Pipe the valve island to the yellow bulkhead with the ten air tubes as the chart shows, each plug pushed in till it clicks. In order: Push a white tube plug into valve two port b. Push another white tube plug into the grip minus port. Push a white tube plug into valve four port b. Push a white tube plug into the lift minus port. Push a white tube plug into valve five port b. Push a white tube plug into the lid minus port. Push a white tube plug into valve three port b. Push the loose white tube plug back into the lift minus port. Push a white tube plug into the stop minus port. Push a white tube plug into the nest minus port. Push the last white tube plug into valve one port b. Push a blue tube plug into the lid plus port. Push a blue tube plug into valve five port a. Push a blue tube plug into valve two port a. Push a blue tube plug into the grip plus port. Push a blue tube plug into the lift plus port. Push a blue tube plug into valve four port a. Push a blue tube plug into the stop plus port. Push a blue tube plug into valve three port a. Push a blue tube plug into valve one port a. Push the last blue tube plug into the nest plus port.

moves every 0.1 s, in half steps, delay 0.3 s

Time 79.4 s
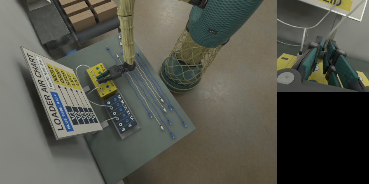C570 R442718351414500449449500586012e493613442

hold
hold
hold
hold
hold
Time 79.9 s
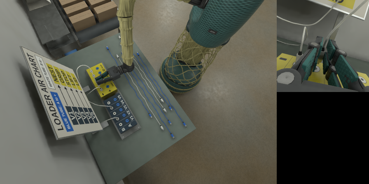C570 R440718350414500449449500586012e493615441

hold
R504506498
R506514500
R504516500
R500514500
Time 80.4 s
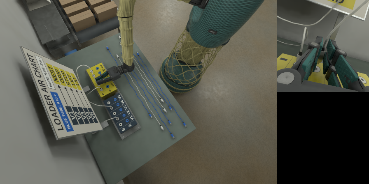C570 R440718350414500449449500586012e493615441

R500514500
R503516501e487522510
R502524499e481530517
R500528500e483530516
R500524500
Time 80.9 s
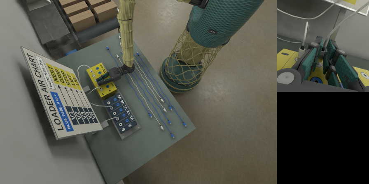C570 R441722350414500449449499586012e492618439

hold
R500506500
R500496500
hold
R502498499
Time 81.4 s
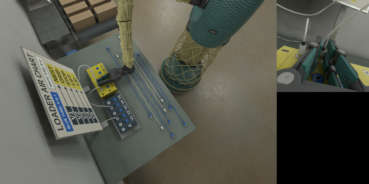C570 R441724350414498449449500586012e489623442

R502500499
hold
hold
R502500499499500498510
R502500499499500498509
R502498499500500500500
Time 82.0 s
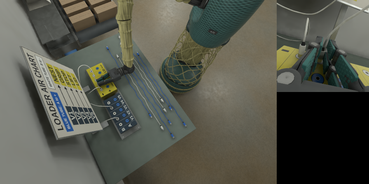C570 R441724350414500449449499586012e489622443

hold
R506496504
R515492511
R532482519
R548468527
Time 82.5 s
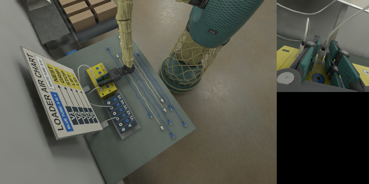C570 R441724350414500449449500586021e489622443

R557442532500500500513e509448531
R558414534e513428547
R563402517502502488500e518418558
R573410489505504470500e525418554
R582436457505508456500e531432526
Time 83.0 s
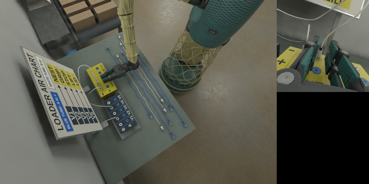C570 R450717356414501449449500586026e490615449

R587474433506512448500e531456487
R589500419506516443500e530472459
R589512417505520444500e530486442
R585514419503524445500e527496436
R584514421503526446500
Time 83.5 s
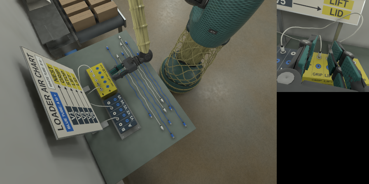C570 R471698350416528454455512589034e497596457

R584514421502530449500
R582514422501534452500
R581514420499538452500
R582516422498540455500
R582516422497542458500
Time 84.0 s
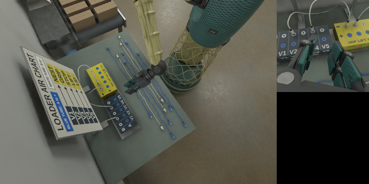C570 R494702328432569474488524596034e504596439

R583514419496544460500
R585514419495544463500
R587514418496546465500
R586518416495548467500
R585524414494548470500
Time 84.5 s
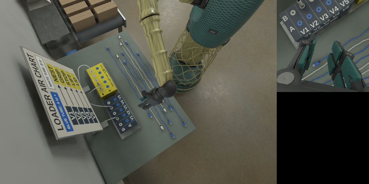C570 R517706306461592494535521591034e512607416

R575538425495544472500
R558554443495536478500
R535566466496528484500
R514568487497520488500
R500554500498512494500
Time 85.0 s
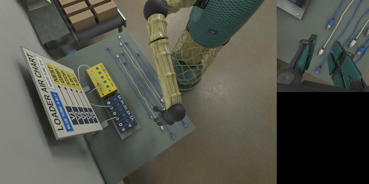C570 R541712283490599501575507566034e524622396

R494534502499508498500
R498518501
hold
hold
hold
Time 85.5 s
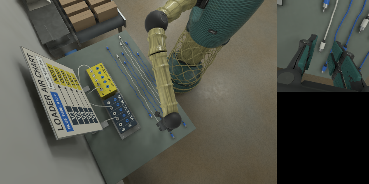C570 R546727278500600501586500551034e526633390

hold
R500500500
R498502501
hold
hold
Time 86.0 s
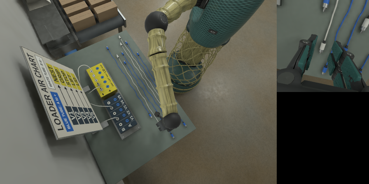C570 R546728278500600501586500551034e526634390

hold
R503508501500500500490
R504520500
R505536502497500499500
R505546502497502499500
R505542502
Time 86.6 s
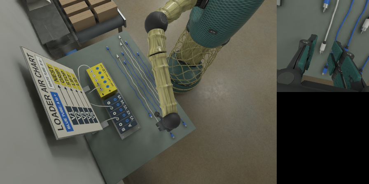C570 R545729278500600501586500551034e526634390

R504530500
R503520501
R501514502
R500508500
R500502500
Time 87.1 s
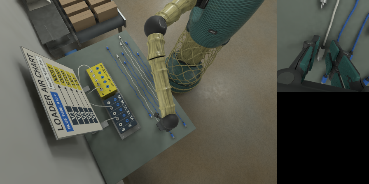C570 R547739278500600500586500550024e526639389

hold
R500498500500500500476
hold
hold
hold
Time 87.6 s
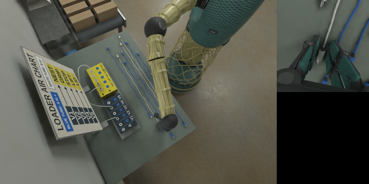C570 R547741279500600500586500550024e526640389

hold
hold
R501488502
R501472502
R498450501500496506500
R494434502503490512500
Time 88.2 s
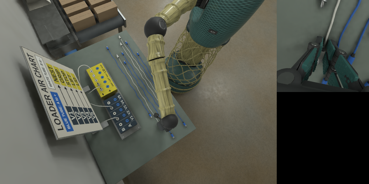C570 R547741279500600500586500550012e526640389

R482420510505482522500
R468420522506474530500
R449428534509468537500
R432442544510464544500
R423462550511464547500
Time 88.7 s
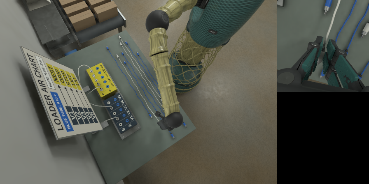C570 R545727280491600501582507557012e528630390

R420476553513464547500e502448525
R420484553513464547500
R420488553513464547500
R420486553514464548500
R423486550514466548500
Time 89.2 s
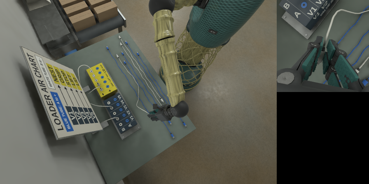C570 R527713292453588500552528581012e529611397

R423486550512466549500
R422488552511466547500
R422488552511466547500
R422486552510468550500
R420488551510468550500
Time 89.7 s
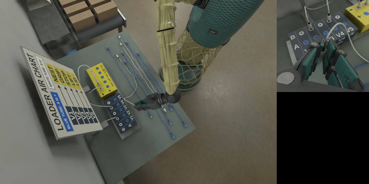C570 R505710306421560487508531595012e531599404

R419496549509468548500
R416512542509470546500e451536517
R419528530507472543500e415570525
R429548506504478535500e423586513
R445554482501484523500e438590502
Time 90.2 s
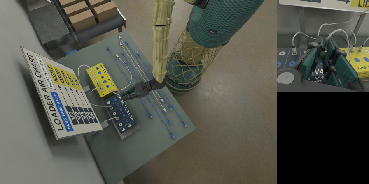C570 R483707320410523464467515593012e531594408

R455540471501492513500e459568500
R460520473500496504500e480540498
R471508482e492520497
R480502489
R491500493
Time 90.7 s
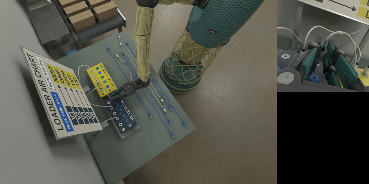C570 R465717320414501449449500586012e513614410

hold
hold
hold
hold
hold
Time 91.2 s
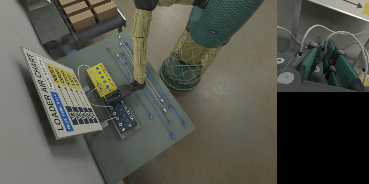C570 R460718317414500449449500586012e512616410

R504500498
hold
hold
hold
R501506502
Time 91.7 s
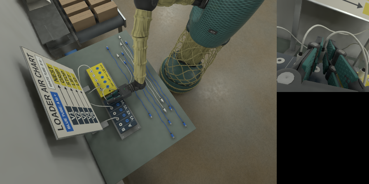C570 R460718317414500449449500586012e512617410

R501516502
R500516500
R500514500
R500514500
R502516499
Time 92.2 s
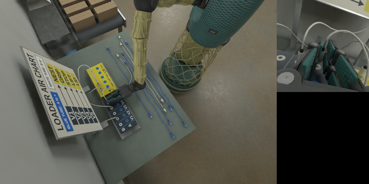C570 R460721317414500449449500586012e512618410

R500522500
R500526500
R500526500
R500516500
R500506500e504496498
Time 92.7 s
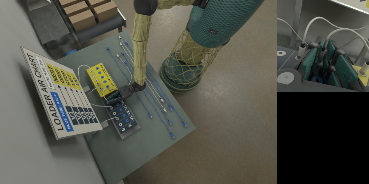C570 R460723317414499449449500586012e512621408

R500496500
hold
R501500502
hold
hold
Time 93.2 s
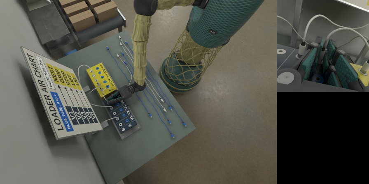C570 R460724317414500449449500586012e512621408

R502500499500500500510
R502500499500500500509
hold
hold
R501498502
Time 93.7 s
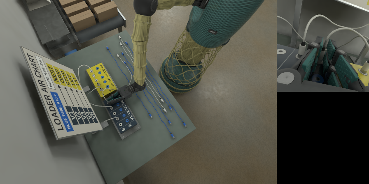C570 R460724317414500449449500586017e512621408

R509494507
R521490513
R537478521
R549462529500500500513
R555436533e516434522
R553412534503500501500e517416536
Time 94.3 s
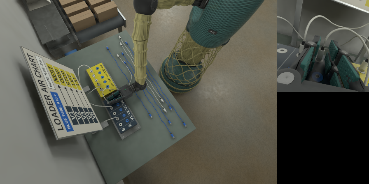C570 R462724318414500449449500586021e512620409

R543406545514492498500e482412590
R528416562528480495500e445422647
R511446582538472493500e451422662
R502478592544468492500e481420645
R499498590547466493500e501424626
